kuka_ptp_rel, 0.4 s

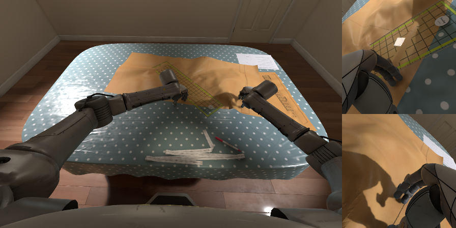R joints 29 47 -38 83 27 -56 46, 717 -421 16, 2 -3 -100, 99 -16 2, 48, tips 13 19 134, 25 83 135, 6 83 135, -10 43 71. L joints 56 20 -67 76 45 -57 28, 698 -33 21, -10 9 -99, -77 63 13, 65, tips 12 -11 134, 25 -93 135, 7 -91 135, -11 -44 72. Torso joints 724. Camera 128 1 664, 59 2 -80, 3 -100 0

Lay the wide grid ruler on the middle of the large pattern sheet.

R: GRIP(47.9)
L: PTP_REL {A1 -1.70, A2 1.51, A3 0.20, A4 4.24, A5 -2.45, A6 -2.00, A7 3.43}
L: GRIP(63.8)
L: SET_index({index_x 0.7, index_y 1.8, index_z -0.2})
